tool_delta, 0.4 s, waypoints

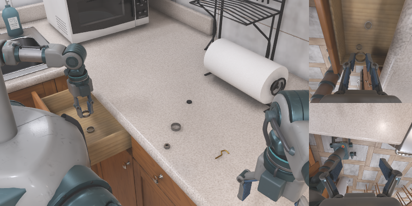R 188 481 328, 0 100 0, 69 0 -72, 96. L -266 674 894, 0 100 1, 82 0 57, 28. Base. Camera 1573, -2 59 81, 100 3 0

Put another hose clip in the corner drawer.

R500500500 L505493595500500500494 B500500500
